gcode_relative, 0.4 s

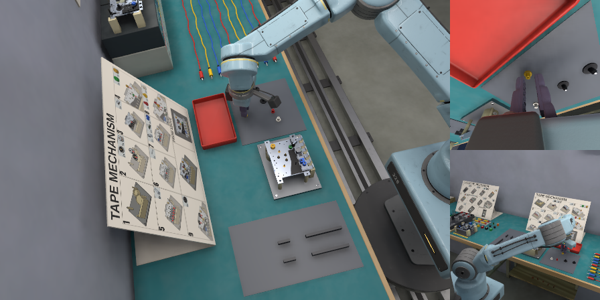R 543 -301 29, 0 0 -100, -43 -90 0, 15. Camera 622 276 791, 0 -52 -85, -97 19 -12

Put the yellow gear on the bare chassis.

G91 G1 X-0.6 Y-1.1 Z-6.2 A0.0 B0.0 C-0.3 S15.3
